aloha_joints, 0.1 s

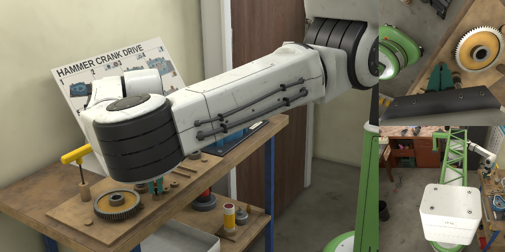R joints 10 84 99 115 -80 -84 2, 469 -349 903, 0 0 -100, 78 -62 0, 7. Torso joints 411. Base. Camera 983 283 1376, -65 -65 -38, -68 73 -7
[0.178, 1.463, 1.732, 2.013, -1.402, -1.468, 0.034, 0.07, 0.411, 0.000, 0.000, 0.000]

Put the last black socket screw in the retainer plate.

[0.214, 1.502, 1.694, 2.035, -1.453, -1.488, -0.033, 0.00, 0.409, 0.000, 0.000, 0.000]
